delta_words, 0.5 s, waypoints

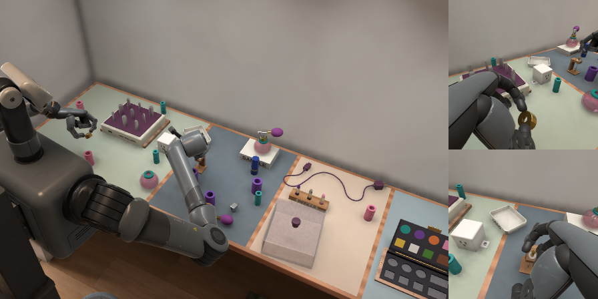R -105 1117 1154, -43 89 16, 58 13 81, 31, tips 17 14 109, 27 79 110, 6 44 75, -13 40 67. L -478 1090 1230, 44 81 -39, -66 0 -75, 10, tips 17 -27 108, 25 -62 109, 6 -45 64, -14 -43 56. Base. Camera 1230, 2 68 73, 100 -3 0

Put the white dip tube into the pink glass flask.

R right 56 up 5 away 16 cw 34 tipleft 3 close 1t500500500i500500500m500500500r500500500 L right 0 close 10t502489495i499512494m500500500r500500500 B500500500
